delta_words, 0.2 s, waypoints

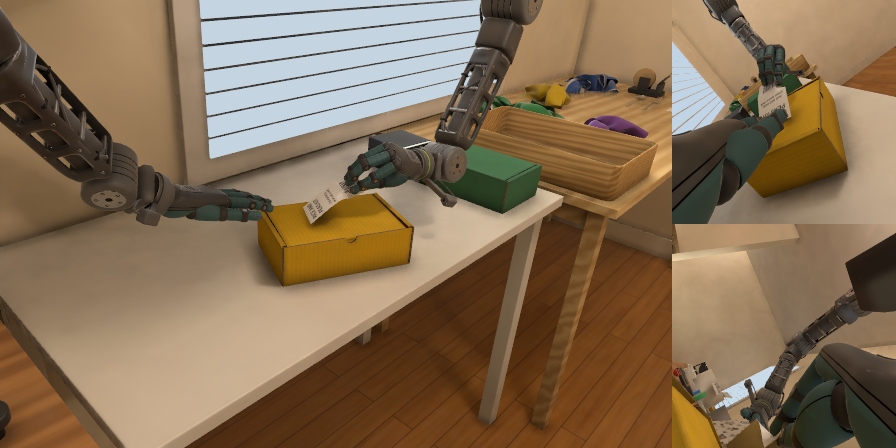R 52 395 912, -87 40 -30, -14 -77 -62, 0, tips 9 44 123, 18 47 124, 3 52 125, -12 45 121. L -166 459 797, 23 96 18, -71 29 -64, 29, tips 55 -104 74, 27 -143 97, 4 -153 102, -18 -145 97. Base. Camera 1271, 2 46 89, 100 -4 0

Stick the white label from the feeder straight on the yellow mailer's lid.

R left 2 down 11 near 1 tipaway 2 ccw 1 tipleft 1t510518493i501489495m502493497r500500500 L right 0 close 1t500500500i500500500m500500500r499500500
